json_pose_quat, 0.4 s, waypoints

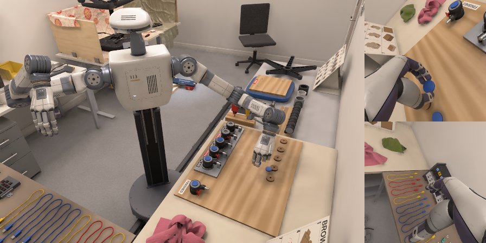R 380 -364 416, 0 0 -100, 100 0 0, 96, tips 15 -12 123, 21 106 124, 4 106 125, -13 107 122, -28 104 102. L 501 440 97, 1 1 -100, -68 74 0, 23, tips 15 -28 124, 24 -66 126, 6 -66 125, -10 -42 57, -22 -42 51. Base. Camera 1268 -71 959, -80 17 -58, 25 97 -5
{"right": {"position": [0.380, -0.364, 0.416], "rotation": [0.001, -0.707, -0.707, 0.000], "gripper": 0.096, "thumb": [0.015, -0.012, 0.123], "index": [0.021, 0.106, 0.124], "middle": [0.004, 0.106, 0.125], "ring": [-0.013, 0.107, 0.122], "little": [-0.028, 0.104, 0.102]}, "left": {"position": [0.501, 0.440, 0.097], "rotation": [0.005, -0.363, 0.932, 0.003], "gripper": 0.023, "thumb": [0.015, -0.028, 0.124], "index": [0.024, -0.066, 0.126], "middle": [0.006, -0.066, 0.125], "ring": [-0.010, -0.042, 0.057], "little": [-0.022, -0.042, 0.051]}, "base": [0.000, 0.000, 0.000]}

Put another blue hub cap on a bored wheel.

{"right": {"rotation": [0.000, -0.707, -0.707, 0.000]}, "left": {"position": [0.394, 0.425, 0.096], "rotation": [0.001, -0.345, 0.938, 0.000], "gripper": 0.008, "thumb": [0.016, -0.038, 0.121], "index": [0.023, -0.060, 0.124], "middle": [0.006, -0.061, 0.123], "ring": [-0.010, -0.042, 0.056]}}
